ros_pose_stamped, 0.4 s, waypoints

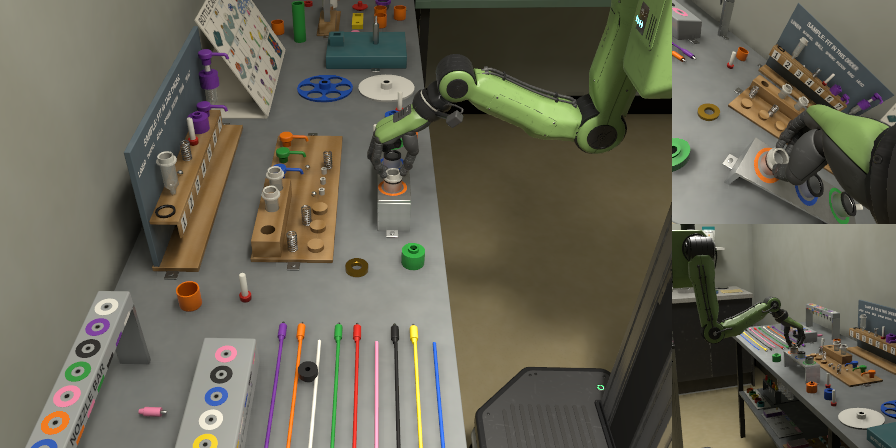R 471 -178 120, 1 -3 -100, 100 -3 1, 21, tips 15 28 124, 24 65 125, 6 64 125, -10 43 56. Base. Camera 510 925 857, 6 -78 -62, -100 -5 -3
pose: {position: {x: 0.4705, y: -0.1779, z: 0.1196}, orientation: {x: 0.717, y: 0.696, z: -0.009, w: 0.015}}
gripper: {position: 0.0208}
thumb: {thumb_x: 0.0150, thumb_y: 0.0284, thumb_z: 0.1239}
index: {index_x: 0.0241, index_y: 0.0647, index_z: 0.1252}
middle: {middle_x: 0.0058, middle_y: 0.0636, middle_z: 0.1254}
ring: {ring_x: -0.0099, ring_y: 0.0429, ring_z: 0.0556}
base: {forward: 0.0000, left: 0.0000, turn_left: 0.000}

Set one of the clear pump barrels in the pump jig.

pose: {position: {x: 0.4705, y: -0.1782, z: 0.1206}, orientation: {x: 0.717, y: 0.696, z: -0.009, w: 0.015}}
gripper: {position: 0.0241}
thumb: {thumb_x: 0.0152, thumb_y: 0.0262, thumb_z: 0.1241}
index: {index_x: 0.0240, index_y: 0.0674, index_z: 0.1252}
middle: {middle_x: 0.0058, middle_y: 0.0662, middle_z: 0.1254}
ring: {ring_x: -0.0099, ring_y: 0.0420, ring_z: 0.0561}
